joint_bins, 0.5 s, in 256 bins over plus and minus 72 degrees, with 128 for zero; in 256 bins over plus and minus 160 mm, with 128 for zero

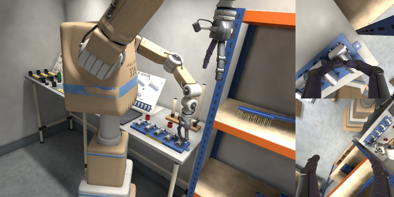R joints 149 12 -121 86 -84 58 61, 364 -189 541, 0 0 -100, 0 100 0, 126, tips 0 -74 146, 0 74 147. L joints 72 1 -116 58 -59 -2 -102, 399 125 48, 0 1 -100, 30 -95 -1, 5, tips 0 11 130, 0 -10 130. Torso joints 697. Base. Camera 155 -788 670, 2 92 -39, 99 2 10

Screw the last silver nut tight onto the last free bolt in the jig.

128 128 128 128 128 128 128 255 128 128 128 128 128 128 139 122 99 136 149 144 56 0 128 128 128 128 128 128 128 128 128 128
